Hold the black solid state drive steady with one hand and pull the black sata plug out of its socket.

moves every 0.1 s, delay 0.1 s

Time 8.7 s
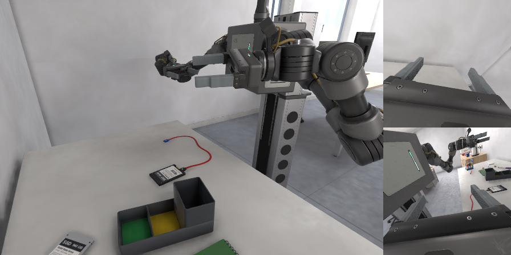C523 R491538509563507423422507437110e481553615 L496515370400507499497476597110e603557368

hold
B500500504
B500500515
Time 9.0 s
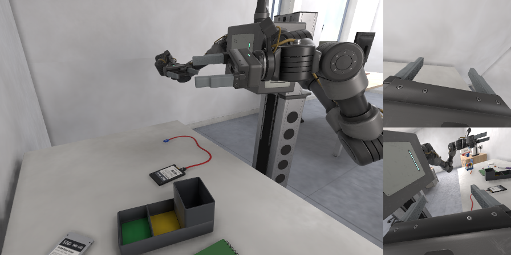C523 R491538508563507423423507437110e481553615 L496515370400507498497476597110e604557368

B500500531
L502500499 B500500545
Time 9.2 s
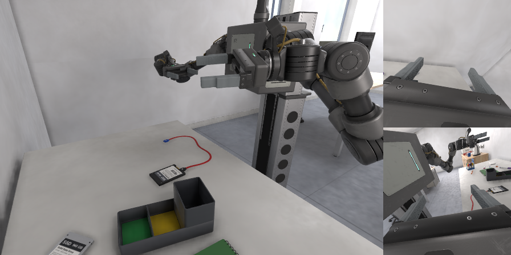C523 R491538505567507426425507434110e477553610 L502515367400507494492476597110e610557369

R501500498 B500500557
L502500499 B500500564
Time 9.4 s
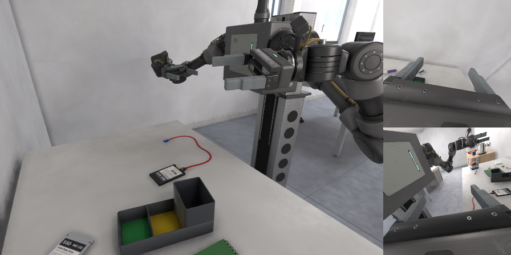C523 R492538499571507430430507429110e473553606 L511515362401507488487476596110e616557371

B500500570
B500500572
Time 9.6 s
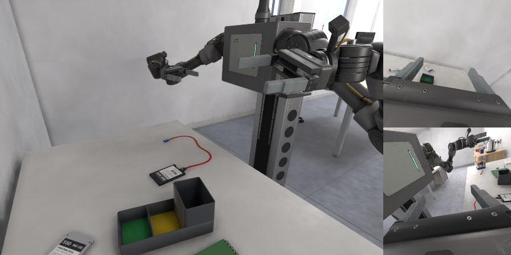C523 R494538489578507438437507423110e465553595 L527515355403507478477476594110e629558374

B500500569
B500500564
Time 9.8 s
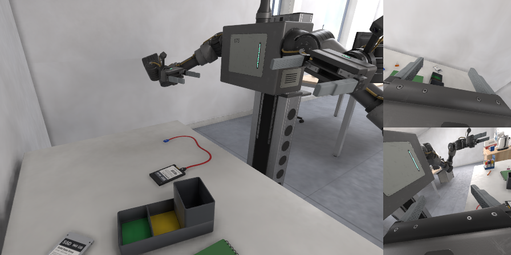C523 R497538479584507447446507416110e456553581 L545515350406507467467476591110e644558380

B500500554
B500500544
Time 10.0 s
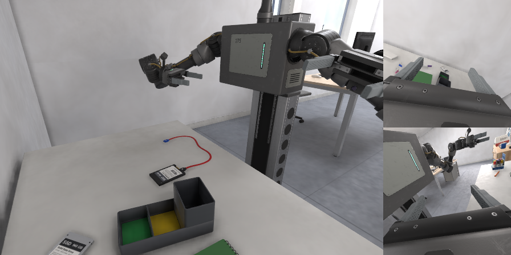C523 R500538471589507455454507411110e450553568 L561515347409507459458476588110e657558387

B500500529
R499500501 L498500500 B500500514
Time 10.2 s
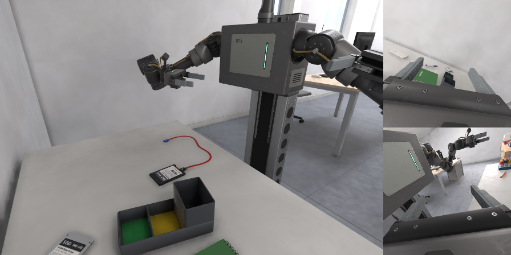C523 R503538466592507460460507409110e446553558 L571515346412507453453476585110e666558393

L497500500
hold
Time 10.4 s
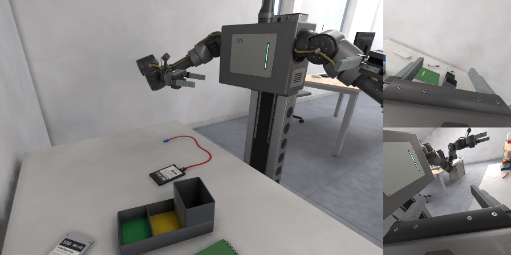C523 R504538465592507462461507408110e445553555 L573515346413507452452476584110e669558395

hold
hold
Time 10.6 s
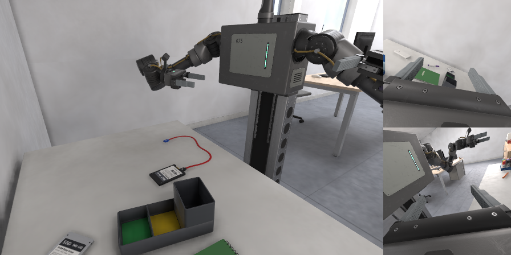C523 R503538465592507462461507408110e445553555 L572515346413507452452476584110e669558395

R495501492502502502460 L487503504504501499460
R488502484504504505460 L472507508508503498460
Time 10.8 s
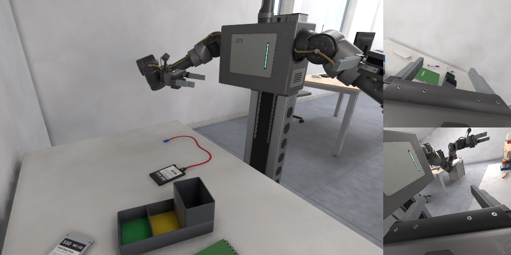C523 R503539465592507461461507408110e445553555 L572515346413507452452475584110e669558395

R481504475506506507460 L457511513511505497460
R479506470507508508460 L451515516513506496460
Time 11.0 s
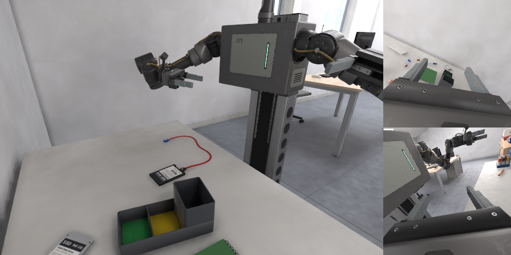C523 R499539460590514458456509411078e443549551 L562518349411513456454469583076e667551388

R480507470507508509460 L451517519513507495464
R482509473507508509465 L456518519512507494500
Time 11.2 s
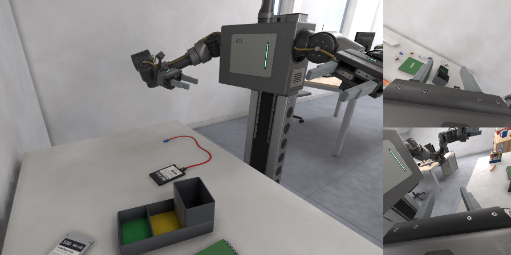C523 R496540455587520454452510413056e442547549 L554520351410519460456464582059e666547384

R484509475506507508500 L460518520511507493500
R486509477506506507500 L466518519510506492500
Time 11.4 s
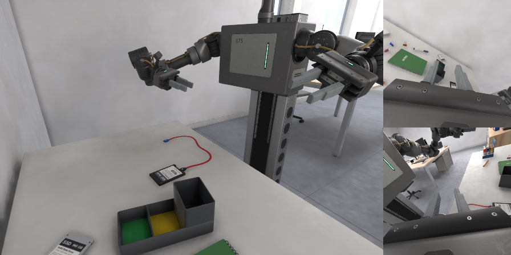C523 R492542449583527451447512416029e441544545 L545524355409526466458459581040e663538378

R486510478506506507500 L469518518509506492500e463494477
R485512476506507508500 L466522520508507490500e446511477
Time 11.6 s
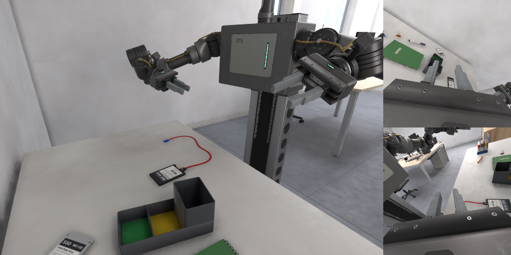C523 R489545444579534449442513419028e440540539 L537529360410535473459456580040e655531370

R484515473507508509500 L460527526508508487500
R483518472508509510500 L457530530507508485500e431498477
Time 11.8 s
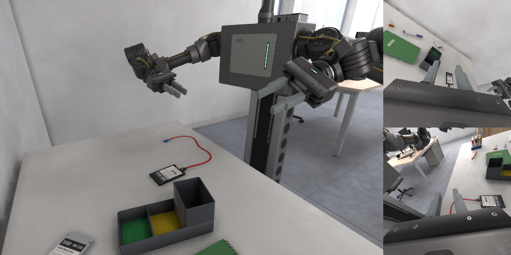C523 R486547440575540447439513422028e439539537 L532533363411541478460455580040e649534368

R483520472508509510500 L460531532505507484500e436486481
R485521472507509510500 L465532532503506483500e439478485
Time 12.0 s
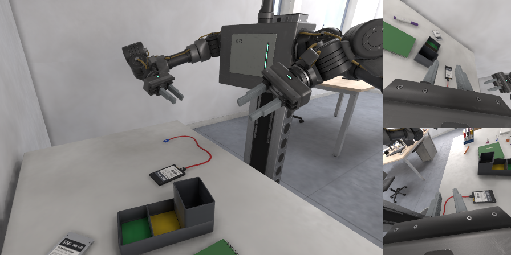C523 R483551434569548445433513427028e439536532 L522539370415551485459455580040e634534363

R487522472507509510500 L468534532501505482500e439475488
R487525473508509510500 L470536532499503483500e438474493
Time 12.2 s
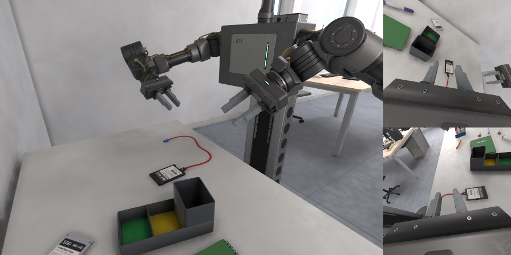C523 R480555428562555444428512432028e440534527 L515546376422561490457459581040e621530360

R487527473508509510500 L471538533498501483500e434473498
R488529473508509510500 L473539533496500484500e431472505
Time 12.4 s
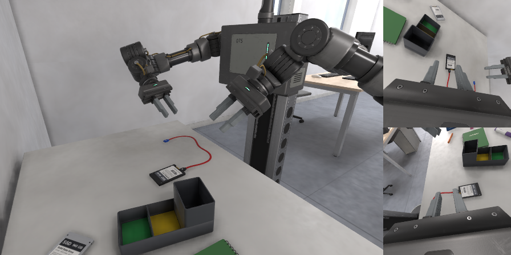C523 R477561422555562444423510437028e441532522 L509554383429570490454465582040e609525359

R490530474508509509500 L476539533494499484500e429471510
R492531473508509510500 L479539533493498486500e428471519
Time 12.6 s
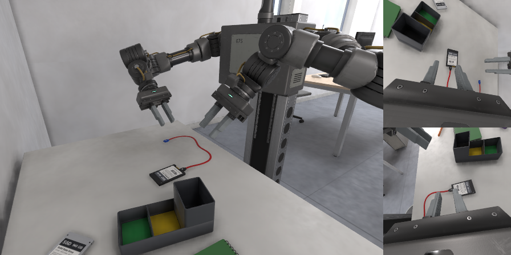C523 R474567417547569445419509442028e442531516 L503562390438577488451473583040e595519359

R492533474508509510500 L481540533492497488500e428472526
R493533476507508509500 L483538532492496490500e430475533
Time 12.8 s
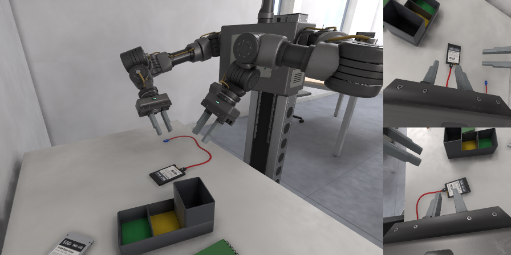C523 R473573411539575446415506447028e445530510 L499570397445582482447483583040e580513363

R494533478506508509500 L485536530492496491500e433476539
R496527482505507507500 L487529525493496493500e443480539
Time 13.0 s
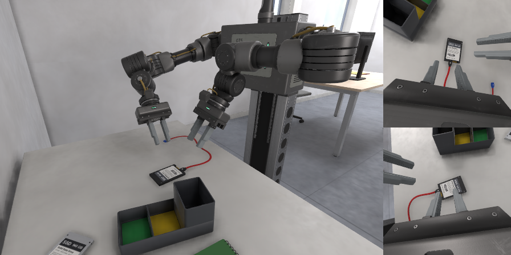C523 R471580406531580448412504452028e448530504 L496578403452584476444491582040e566508369

R498520487504505505500 L491522519494497496500e457487534
R500512492503503504500 L496513512497498498500e474492522
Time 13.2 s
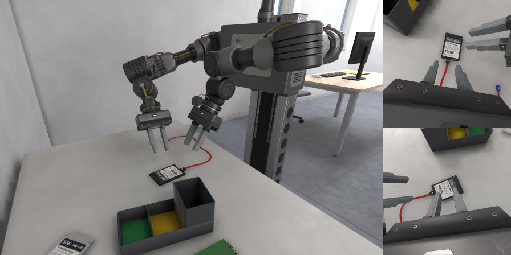C523 R470585403526583450410502456028e451530499 L493583408456585471441498581040e553504377

R500506497 L499506505
hold
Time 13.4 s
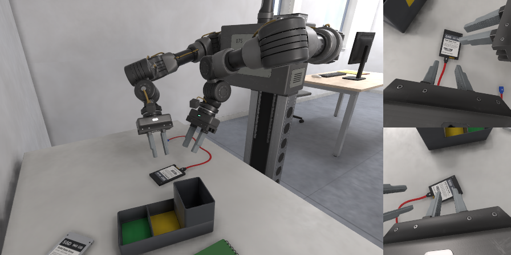C523 R470588402523584451409500458028e453530496 L492586410457585468440500580040e547502383

hold
L500500501
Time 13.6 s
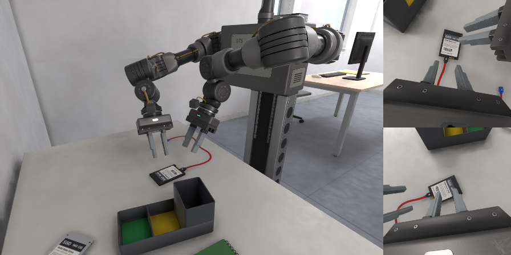C523 R470588402522584451409500458028e453530496 L492586410457585469440499580040e547502383

R501502497 L499503500
R504511488 L494513495500500499500e496499503
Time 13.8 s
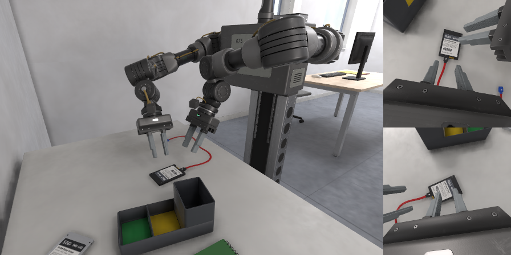C523 R470588402522584451409500458028e453530496 L492586410457585469440499580040e547502383

R507521481500500499500 L491522491e496504502
R507528481 L491527492500501500500
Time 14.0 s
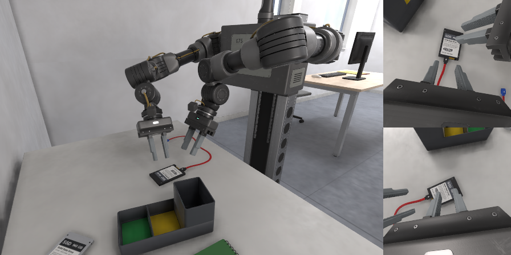C523 R471591399523584451409500458028e455530494 L490589409458585468440500580040e547502384

R504527487 L495527495500501500500
R502516494 L497515498
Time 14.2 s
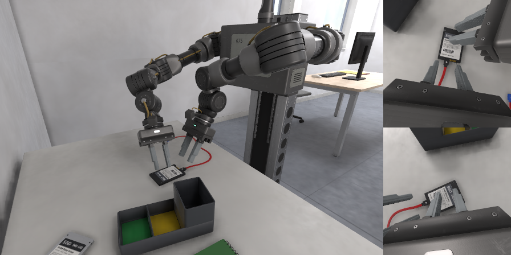C523 R472597395523584451409501458028e459532490 L489595407458585469441500581040e546505384

R501505499499501500500 L499504500
hold
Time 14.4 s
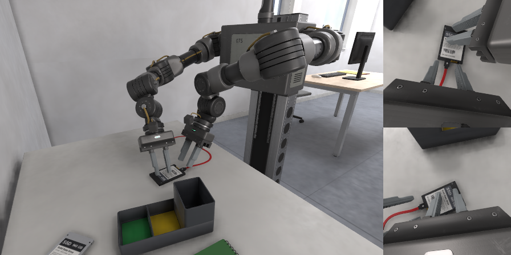C523 R472600394523584451409501458028e461534488 L488598407458585469441500581040e546508384

hold
hold
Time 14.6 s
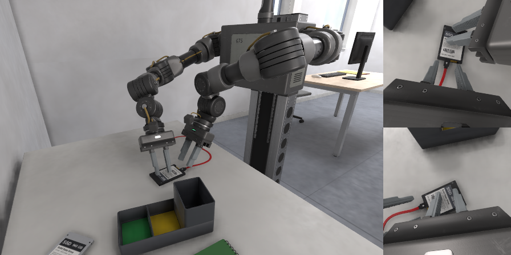C523 R472600394523584451409501459028e460534489 L488598407458585469441500581040e547508384

R500500499 L501500499
R500500499
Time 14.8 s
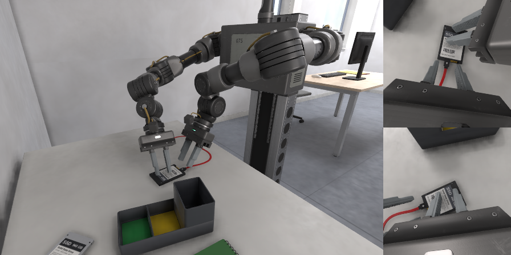C523 R472600394523584451409501459028e460534489 L488598407458585469441500581040e547508384

R500503500
R499506501 L499500501
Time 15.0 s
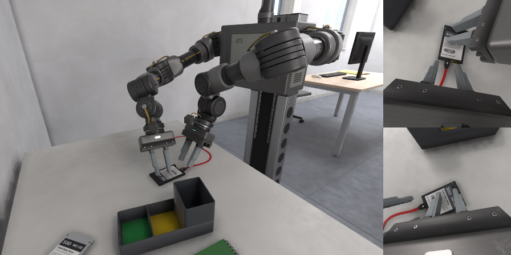C523 R472600394523584450409500459028e461534489 L489598407458585469441500581040e547508383

R498507501
R498507501
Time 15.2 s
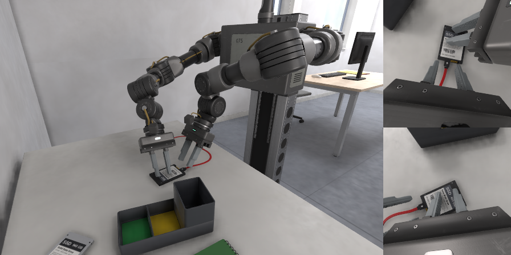C523 R472601394523584451409500459028e461535489 L488598407458585469441500581040e547508383

R498508501
R498510501
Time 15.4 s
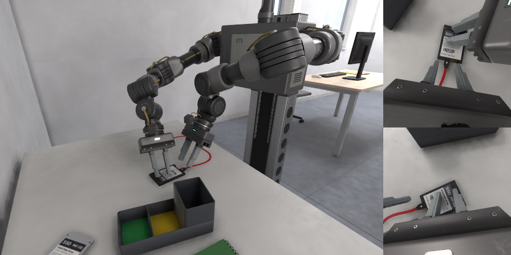C523 R472601394523583450409500459028e461535489 L488598407458585469441500581040e547508384

hold
hold
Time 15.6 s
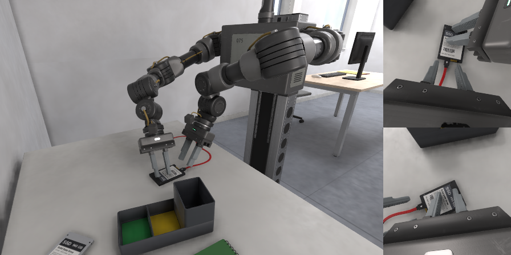C523 R472601394523583449409500459028e461535489 L489597407458585469441500581040e547508384

L498504497
R498512502 L496506496
R498513502 L495509495
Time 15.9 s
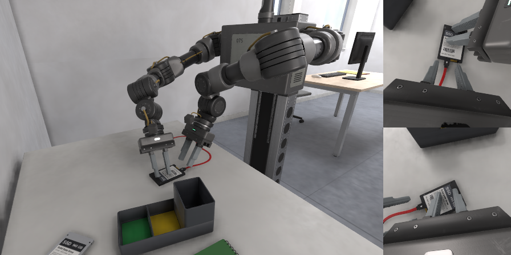C523 R472601394523583449409500459028e461535489 L488598407458585469441500581040e547509383

R498515502 L494511495500499500500
L494510495
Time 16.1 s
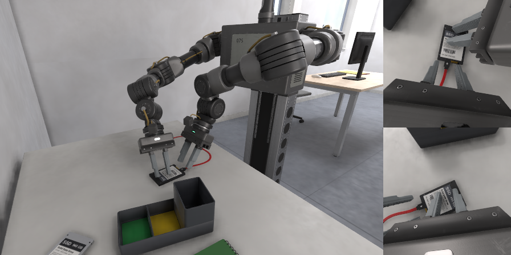C523 R472601394523583449409500459028e461536489 L488600406458585469441500580040e547511384

R497516502 L495508497
hold
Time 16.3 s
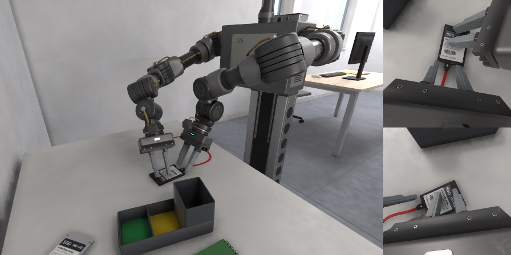C523 R472601394523583449409500459028e461536489 L487601406458585468440501580040e547512384

hold
hold
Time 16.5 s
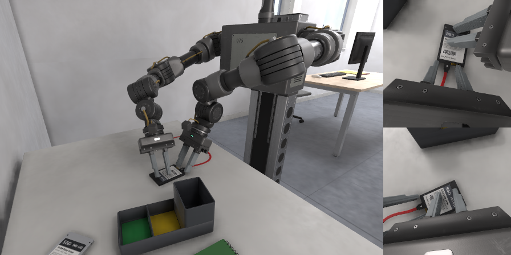C523 R472601394523583449409500459028e461536489 L486602405458585468440500580040e547512384

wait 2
L498503497
L497503497
